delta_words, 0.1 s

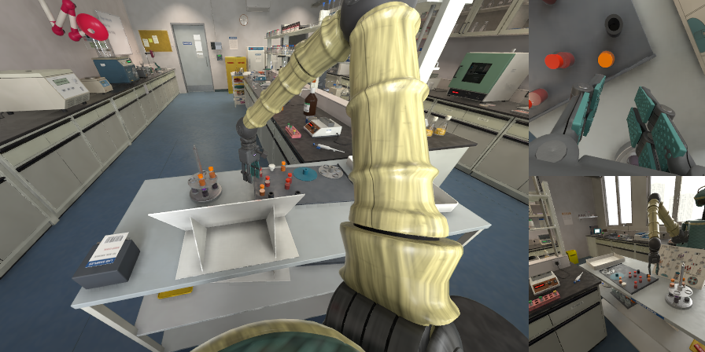R -60 485 669, 4 100 -4, -63 -1 -78, 41. Base. Head -37 36. Camera 607, 0 59 81, 100 0 0

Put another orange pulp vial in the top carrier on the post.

R right 27 down 21 away 5 ccw 2 tipright 1 B500500500
